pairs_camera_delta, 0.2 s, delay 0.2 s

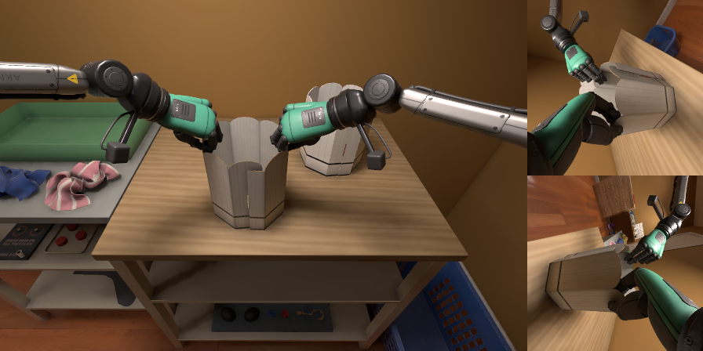R 51 -63 571, -21 23 95, -97 5 -23, 0, tips 15 41 124, 23 54 125, 7 53 126, -10 43 56, -22 41 51. L -128 -65 553, -5 29 96, -100 -1 -5, 0, tips 16 -41 124, 24 -54 125, 7 -52 125, -10 -43 56, -22 -42 51. Base. Head 0 36. Camera 1319, 0 -74 -67

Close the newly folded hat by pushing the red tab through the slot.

R: position x=+0 y=+0 z=+0 grip=+9 thumb thumb_x=+0 thumb_y=-7 thumb_z=+0 index index_x=-1 index_y=+7 index_z=+0 middle middle_x=+0 middle_y=+8 middle_z=+0 ring ring_x=+0 ring_y=-1 ring_z=+1 little little_x=+1 little_y=+0 little_z=+0 | L: position x=+0 y=+0 z=+0 grip=+9 thumb thumb_x=+0 thumb_y=+7 thumb_z=+0 index index_x=+0 index_y=-7 index_z=+0 middle middle_x=+0 middle_y=-8 middle_z=+0 ring ring_x=+0 ring_y=+1 ring_z=+1 little little_x=+0 little_y=+1 little_z=+1 | base forward=+0 left=+0 turn_left=+0.0
